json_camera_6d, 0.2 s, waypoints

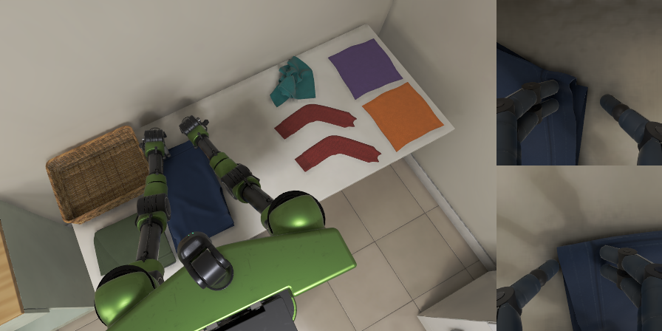R -253 -123 1695, 6 42 90, 41 82 -41, 46, tips 0 -32 146, 12 31 147, -12 31 147. L -399 -74 1683, 7 42 91, -41 -82 41, 46, tips 0 32 145, 12 -31 147, -12 -30 147. Base. Camera 1560, -3 -36 -93
{"right": {"position": [-0.253, -0.123, 1.695], "rotation": [0.912, -0.390, 0.124, 0.405, 0.818, -0.407], "gripper": 0.046, "thumb": [0.000, -0.032, 0.146], "index": [0.012, 0.031, 0.147], "middle": [-0.012, 0.031, 0.147]}, "left": {"position": [-0.399, -0.074, 1.683], "rotation": [-0.911, 0.396, -0.117, -0.408, -0.817, 0.408], "gripper": 0.046, "thumb": [0.000, 0.032, 0.145], "index": [0.012, -0.031, 0.147], "middle": [-0.012, -0.030, 0.147]}, "base": [0.000, 0.000, 0.000]}

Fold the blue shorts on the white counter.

{"right": {"position": [-0.253, -0.124, 1.695], "rotation": [0.912, -0.389, 0.125, 0.405, 0.820, -0.405], "gripper": 0.046, "thumb": [0.000, -0.032, 0.146], "index": [0.012, 0.031, 0.147], "middle": [-0.012, 0.031, 0.147]}, "left": {"position": [-0.399, -0.072, 1.683], "rotation": [-0.911, 0.396, -0.118, -0.408, -0.816, 0.408], "gripper": 0.046, "thumb": [0.000, 0.033, 0.145], "index": [0.012, -0.031, 0.147], "middle": [-0.012, -0.030, 0.147]}, "base": [0.000, 0.000, -0.001]}
